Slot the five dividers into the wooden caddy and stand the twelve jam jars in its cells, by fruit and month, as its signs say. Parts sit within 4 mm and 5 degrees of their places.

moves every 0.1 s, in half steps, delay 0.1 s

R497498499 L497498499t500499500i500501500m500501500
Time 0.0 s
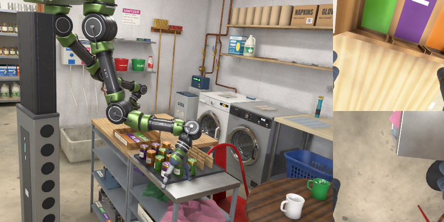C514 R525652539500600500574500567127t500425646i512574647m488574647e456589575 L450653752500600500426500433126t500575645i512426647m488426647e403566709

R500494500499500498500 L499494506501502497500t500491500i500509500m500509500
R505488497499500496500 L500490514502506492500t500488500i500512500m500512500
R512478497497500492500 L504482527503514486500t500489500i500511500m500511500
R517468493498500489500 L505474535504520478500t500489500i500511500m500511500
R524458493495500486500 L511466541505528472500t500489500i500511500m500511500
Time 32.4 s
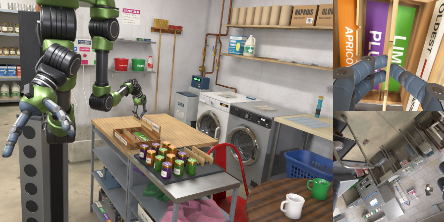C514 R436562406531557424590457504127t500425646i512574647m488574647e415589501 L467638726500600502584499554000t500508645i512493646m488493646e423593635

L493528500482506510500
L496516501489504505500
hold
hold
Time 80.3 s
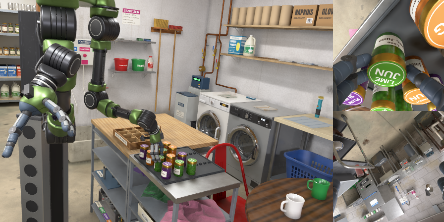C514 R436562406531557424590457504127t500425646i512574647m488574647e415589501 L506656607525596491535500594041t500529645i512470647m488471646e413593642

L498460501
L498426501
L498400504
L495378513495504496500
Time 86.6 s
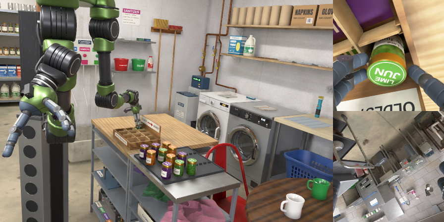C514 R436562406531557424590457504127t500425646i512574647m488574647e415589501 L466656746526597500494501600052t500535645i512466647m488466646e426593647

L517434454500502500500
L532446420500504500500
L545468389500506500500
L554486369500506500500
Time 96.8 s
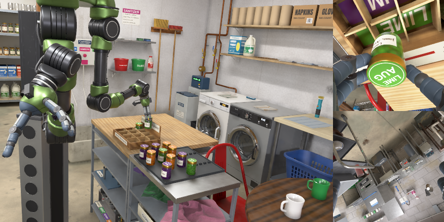C514 R436562406531557424590457504127t500425646i512574647m488574647e415589501 L483635717526597499494502600042t500529645i512470647m488470646e420593631

L498500501
L497500499
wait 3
L498526501502500499500
L499556503503500498500
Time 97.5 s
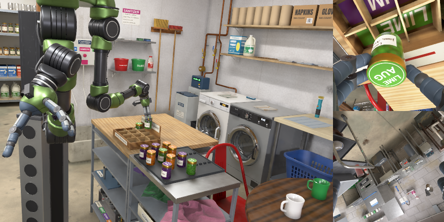C514 R436562406531557424590457504127t500425646i512574647m488574647e415589501 L483636717526597500494502600042t500529645i512470647m488470646e419593631

L498584501
L498594501
L498584501
L498566501
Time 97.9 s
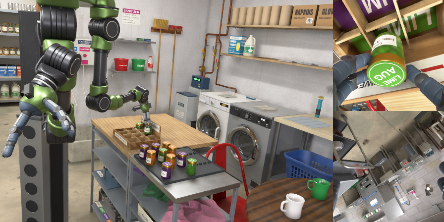C514 R436562406531557424590457504127t500425646i512574647m488574647e415589501 L483646717526596501494501600042t500529645i512470647m488470646e419593630

L498544501
L498526501
L497514499
L498506501t500490498i500510498m500510498
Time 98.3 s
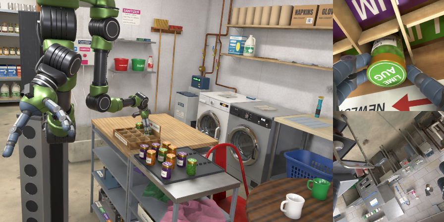C514 R436562406531557424590457504127t500425646i512574647m488574647e415589501 L483656717526596501494501600042t500529645i512470647m488470646e419593630

Lt500497499i500504499m500503499
L497502499t500501500i500499500m500499500
Lt500502500i500498500m500498500
Lt500503500i500497500m500497500
Lt500503500i500497500m500497500
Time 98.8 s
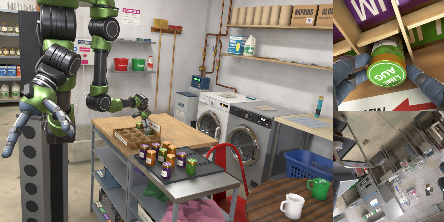C514 R436562406531557424590457504127t500425646i512574647m488574647e415589501 L483657717527596501494501600045t500531645i512468647m488468646e419593630

L498500501
Lt500502500m500499500
Lt500502500
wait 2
L498482501
L500464500t500503501i500497500m500497500
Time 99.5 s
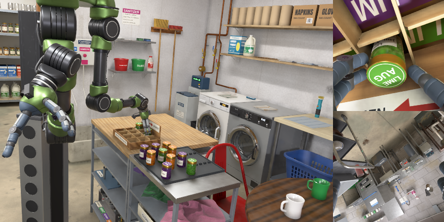C514 R436562406531557424590457504127t500425646i512574647m488574647e415589501 L483657717527596501494501600052t500535645i512466647m488466646e419593630

L504440488
L511430466500502500500
L522438432500504500500
L532454398500506500500t500501500
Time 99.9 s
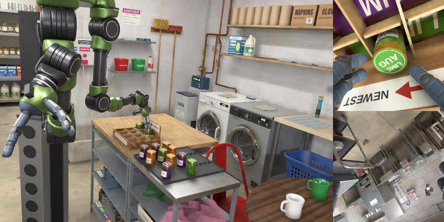C514 R436562406531557424590457504127t500425646i512574647m488574647e415589501 L484649716527596501494500600056t500537646i512463647m488464646e418593629

L540474374500508500500
L543484364500510500500
L544490361499510498500
L545494363497510499500
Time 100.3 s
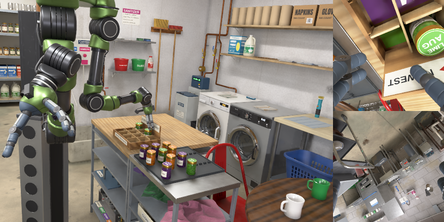C514 R436562406530557424590457504127t500425646i512574647m488574647e415589501 L490643698526597501498500600058t500538646i512463647m488463646e410592625

L546496362497512499500
L550498364497512499500
L556498365497512499500
L562500368497512499500
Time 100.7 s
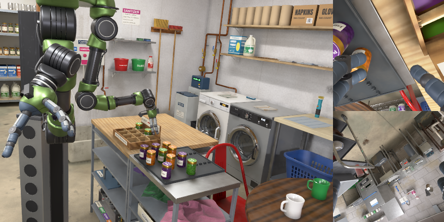C514 R436562406530557424590457504127t500425646i512574647m488574647e415589501 L498642676526597499504500600058t500538646i512463647m488463646e402591628

L569500371498512501500
L573500373500512500500
L578500377500512500500
L582502379497512499500
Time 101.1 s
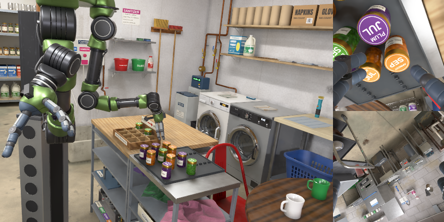C514 R436562406531557424590457504127t500425646i512574647m488574647e415589501 L509642655526597498510500600058t500538646i512463647m488463646e407592635

L587502383497512499500
L591502385497512499500
L592502386500510500500
L593504388500510500500
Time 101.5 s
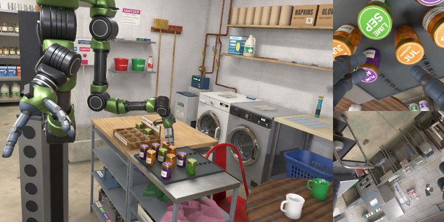C514 R436562406530557424590457504127t500425646i512574647m488574647e415589501 L523643636526597496516500599058t500538646i512463647m488463646e421593636

L592506389498510501500
L590508390
L579510403497508499500
L565514417
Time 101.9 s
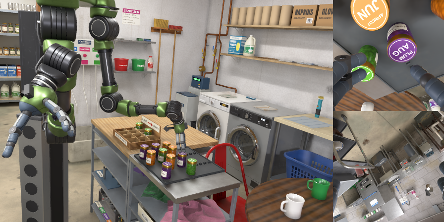C514 R436562406531557424590457504127t500425646i512574647m488574647e415589501 L538644618525597495521500598058t500538646i512463647m488463646e438592631

L545516442499504498500
L528514464
L513510484500502500500
hold
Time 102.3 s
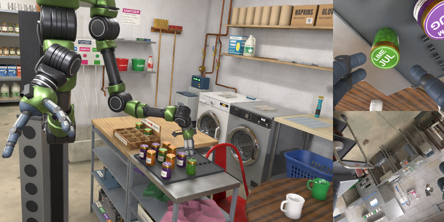C514 R436562406531557424590457504127t500425646i512574647m488574647e415589501 L547647606525597494524500597058t500538646i512463647m488463646e449589625

hold
hold
hold
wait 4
L501516504
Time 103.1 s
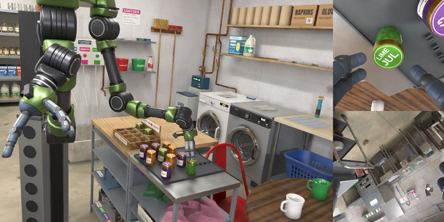C514 R436562406531557424590457504127t500425646i512574647m488574647e415589501 L548647605525597494524500597058t500538646i512463647m488463646e450589625

L501532504
L501544504
L499544503t500497500i500503500m500503500
L498534501t500496499
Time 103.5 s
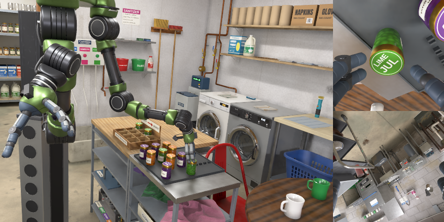C514 R436562406531557424590457504127t500425646i512574647m488574647e415589501 L548652606525597494524500597058t500538646i512463647m488463646e450588624

L497522502t500497500
L497510502t500495499i500504500m500504500
Lt500501500i500501500m500501500
Lt500501500
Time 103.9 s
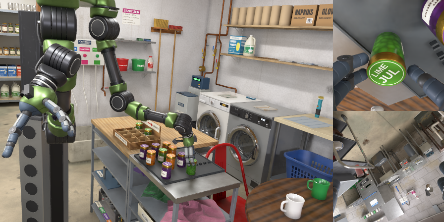C514 R436562406531557424590457504127t500425646i512574647m488574647e415589501 L548656606525597494524500597050t500533645i512467647m488467646e451588624

L499500503t500496500i500504500m500504500
Lt500495500i500505500m500505500
Li500505500
Lt500499500i500501500m500505500
Lt500495499i500504499m500503499
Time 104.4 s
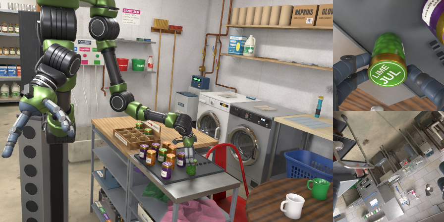C514 R436562406531557424590457504127t500425646i512574647m488574647e415589501 L548656606525597494524500597044t500531645i512470647m488470647e451588624

Lt500489497i500508498m500507498
Lt500484495i500512497m500511497
Lt500485496
Li500512497
Lm500512498
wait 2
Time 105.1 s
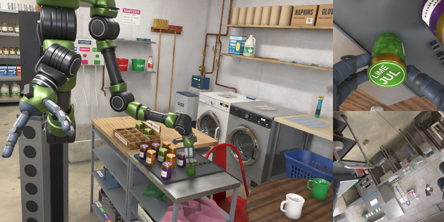C514 R436562406531557424590457504127t500425646i512574647m488574647e415589501 L548656606525597494524500597041t500529644i512471646m488471646e451588624

hold
L498480504
L498460504
L495428503
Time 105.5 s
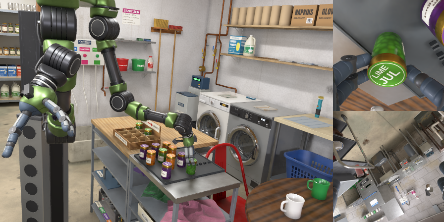C514 R436562406531557424590457504127t500425646i512574647m488574647e415589501 L548655606525597494524500597041t500529644i512471646m488471647e451588624

L488400503500498500500
L476376511
L464368522500496500500
L446388552500496500500
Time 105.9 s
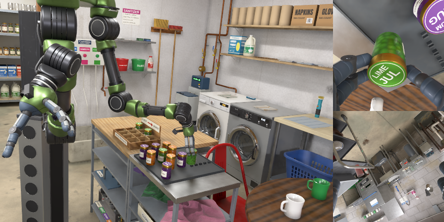C514 R436562406531557424590457504127t500425646i512574647m488574647e415589501 L546640606525597494523500597041t500529644i512471646m488471647e449589625

L426420580498496501500
L413456603498494501500
L406480617
L404492621500494500500
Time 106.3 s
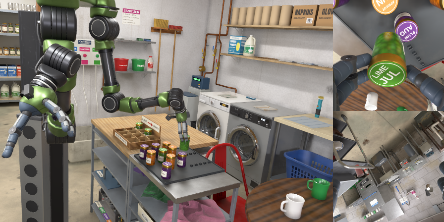C514 R436562406531557424590457504127t500425646i512574647m488574647e415589501 L535627618525597494521501598041t500529644i512471646m488471647e439592630

L403498624500494500500
L406498625500494500500
L407500626500494500500
L410498627500494500500
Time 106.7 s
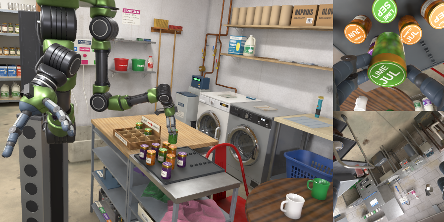C514 R436562406531557424590457504127t500425646i512574647m488574647e415589501 L520627638525597494518501598041t500529644i512471646m488471647e422593636

L412498630500492500500
L416498632
L420498634500492500500
L425500636
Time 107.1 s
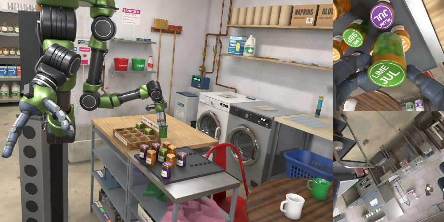C514 R436562406531557424590457504127t500425646i512574647m488574647e415589501 L506627658525597494515502599041t500529644i512471646m488471647e407592634

L429500638502492499500
L433500640502494499500
L435502643502492499500
L438502647
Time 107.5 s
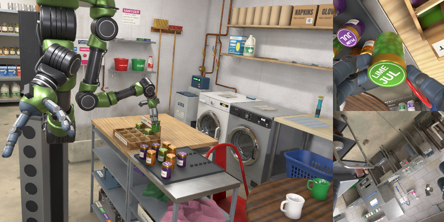C514 R436562406531557424590457504127t500425646i512574647m488574647e415589501 L495627680526596495511502599041t500529644i512471646m488471647e404591627

L440504647501494502500
L443506648501494502500
L443510648501494502500
L443514648500494500500
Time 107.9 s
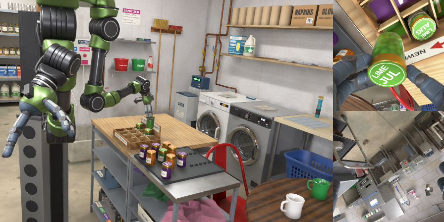C514 R436562406531557424590457504127t500425646i512574647m488574647e415589501 L486628703526597495508503600041t500529644i512471646m488471647e412592625

L443518643500494500500
L449524627
L457528604
L471528571503498501500
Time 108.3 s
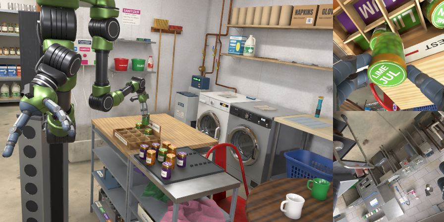C514 R436562406531557424590457504127t500425646i512574647m488574647e415589501 L477631725526596496505503600041t500529644i512471646m488471647e422593634

L483524543
L491516518
hold
hold
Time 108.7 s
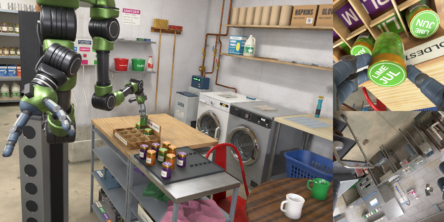C514 R436562406531557424590457504127t500425646i512574647m488574647e415589501 L474635732526597496505502600041t500529644i512471646m488471647e424593639

hold
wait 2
L498498501
L498514501
L498540501501498497500m500512496
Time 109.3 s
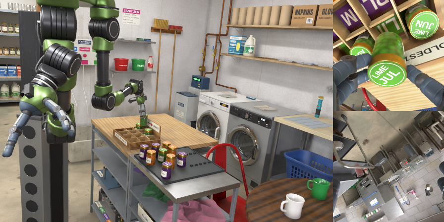C514 R436562406531557424590457504127t500425646i512574647m488574647e415589501 L474636732526597497504502600041t500529644i512471646m488471647e424593639

L497568499501498494500
L497588499
L497588499501500497500
L497576499
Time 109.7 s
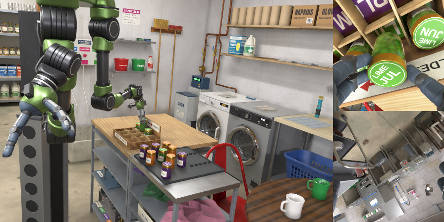C514 R436562406531557424590457504127t500425646i512574647m488574647e415589501 L474646732528596497504502600041t500529644i512471646m488471646e424593638

L497556499
L498536501
L498520501
hold
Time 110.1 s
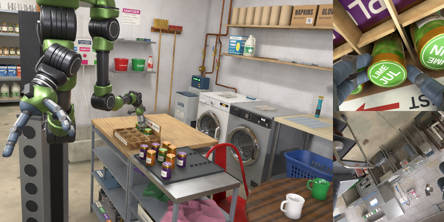C514 R436562406531557424590457504127t500425646i512574647m488574647e415589501 L474656732528596497504502600041t500529644i512471646m488471646e424593638

L497504499t500493499i500506499m500506499
Lt500501500i500500501m500501500
Lt500501500i500498500m500499500
Lt500502500i500497500m500497500
Lt500502500i500497500m500497500
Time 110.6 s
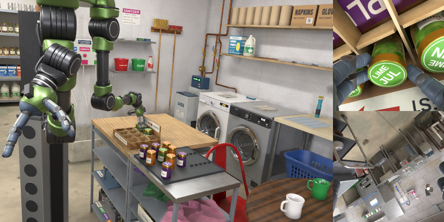C514 R436562406531557424590457504127t500425646i512574647m488574647e415589501 L474656732528596498504501600044t500531645i512470647m488470646e424593638

Lt500502500i500498500
hold
hold
hold
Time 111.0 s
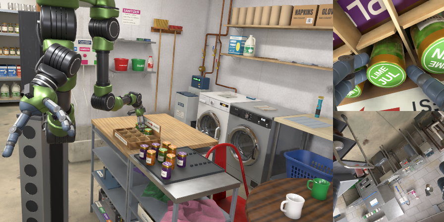C514 R436562406531557424590457504127t500425646i512574647m488574647e415589501 L474657732528596497504502600048t500533645i512467647m488467646e424593638

hold
hold
Lt500501500i500499500m500499500
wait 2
L500482500
L501466497t500504500i500497500m500497500
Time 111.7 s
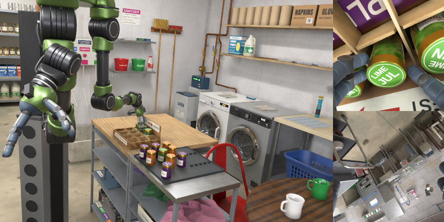C514 R436562406531557424590457504127t500425646i512574647m488574647e415589501 L474656732528596497504502600050t500534645i512466647m488467646e424593638

L506446481t500504501
L514436457t500505501
L525442423500502500500
L534454397500504500500t500501500
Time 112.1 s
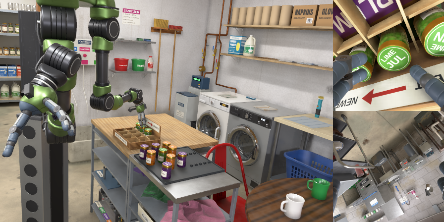C514 R436562406531557424590457504127t500425646i512574647m488574647e415589501 L476648728528596498504501600057t500538646i512464647m488464646e423593636

L540470378
L543480371500504500500m500499501
L544486369500504500500
L544492369500504500500
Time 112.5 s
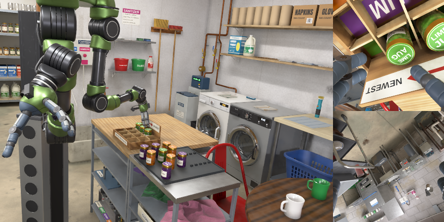C514 R436562406530557424590457504127t500425646i512574647m488574647e415589501 L483643709527596498506501600058t500538645i512464647m488463646e416593626

L544494369498504501500
L545498368498506501500
L545498368
L545500368500506500500
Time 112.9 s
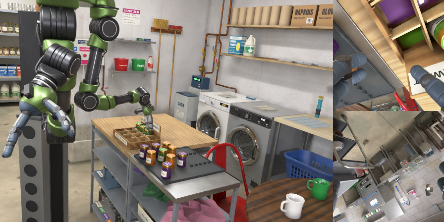C514 R436562406530557424590457504127t500425646i512574647m488574647e415589501 L490642688526596498508500600058t500538645i512464647m488463647e405591622

L544500369
L544502369499504498500
L545504368497504499500
L546506369498504501500
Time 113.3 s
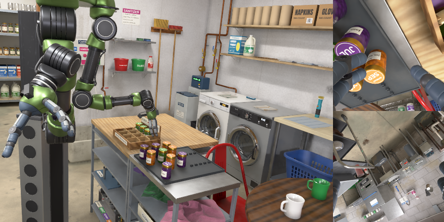C514 R436562406531557424590457504127t500425646i512574647m488574647e415589501 L498642667526596498510500599058t500538645i512464647m488463647e398590628

L546508369498504501500
L546512372498504501500
L539514384
L533518403498504501500
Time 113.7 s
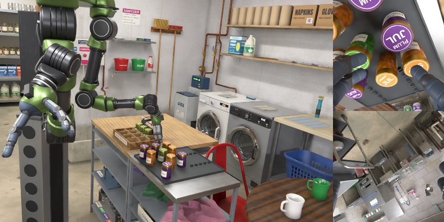C514 R436562406531557424590457504127t500425646i512574647m488574647e415589501 L505644646526597497512500599058t500538645i512464647m488463647e402591637

L522518432
L513518459
L505512479
hold
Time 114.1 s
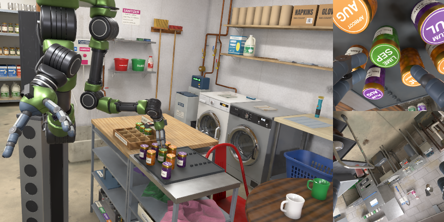C514 R436562406531557424590457504127t500425646i512574647m488574647e415589501 L509647635525597497513500599058t500538645i512464647m488463647e409592639

hold
hold
L499516503
L499532503
L499544503501500497500
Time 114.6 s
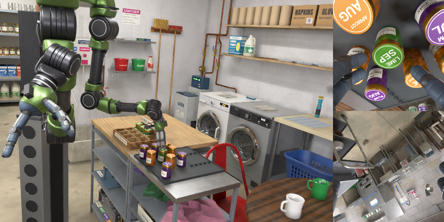C514 R436562406531557424590457504127t500425646i512574647m488574647e415589501 L509648634525597496514500599058t500538645i512464647m488463647e409592639

L499544503t500497500i500502500m500503500
L498534501t500496500i500503500
L497524502500500500500t500497500i500502500
Lt500495499i500504499m500504499
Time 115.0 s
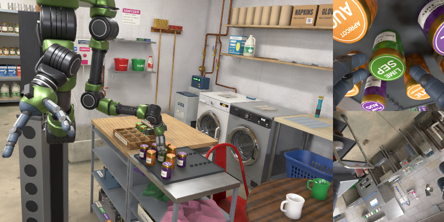C514 R436562406531557424590457504127t500425646i512574647m488574647e415589501 L510654634526596497514500599055t500536645i512465647m488465647e409592639

Lt500499500i500501500m500501500
Lt500501500
Lt500497500i500503500m500504500
Lt500495500i500505500m500505500
Lt500495500m500505500
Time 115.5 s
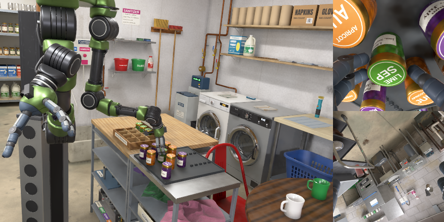C514 R436562406531557424590457504127t500425646i512574647m488574647e415589501 L510656634526596497514500599050t500534645i512467646m488467647e410592639

Lt500501500i500500501m500505500
Lt500495499i500503499m500504499
Lt500489497i500508498m500508498
Lt500483496i500512497m500511497
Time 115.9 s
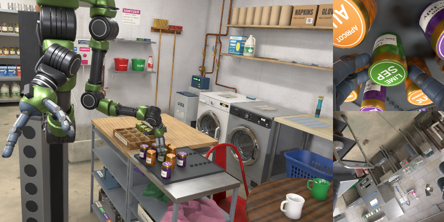C514 R436562406531557424590457504127t500425646i512574647m488574647e415589501 L510656634526597497514500599043t500531645i512470646m488471647e410592639

Lt500485496m500511497
Lt500485496i500512498m500512497
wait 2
L498482501
L499462503
L499432503500494500500
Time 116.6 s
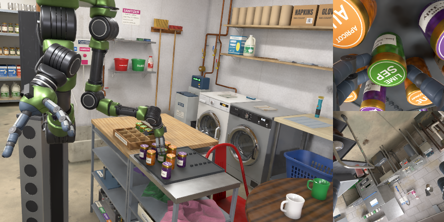C514 R436562406531557424590457504127t500425646i512574647m488574647e415589501 L510656634526597497514500599042t500529645i512470647m488471647e409592639

L497408507500486500500
L494388516500476500500
L491378533499468498500
L483388560497460499500
